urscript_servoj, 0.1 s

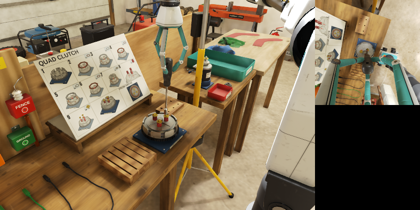R joints 101 56 -89 110 -80 97 71, 438 -199 275, 0 1 -100, -96 28 1, 25, tips 0 -18 198, 16 10 199, -18 10 199. Torso joints 434. Base. Camera 59 414 591, 48 -69 -54, -82 -57 0
servoj([1.7699, 0.9811, -1.5554, 1.9199, -1.4029, 1.6904, 1.2311])
rq_move(218)
set_thumb([0.000, -0.018, 0.198])
set_index([0.016, 0.010, 0.199])
set_middle([-0.018, 0.010, 0.199])
set_torso([0.434])
set_base([0.000, 0.000, 0.0000])

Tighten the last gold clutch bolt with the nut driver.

servoj([1.7689, 0.9853, -1.5547, 1.9286, -1.4029, 1.6895, 1.2356])
rq_move(214)
set_thumb([0.000, 0.010, 0.187])
set_index([-0.024, -0.012, 0.178])
set_middle([0.022, -0.012, 0.178])
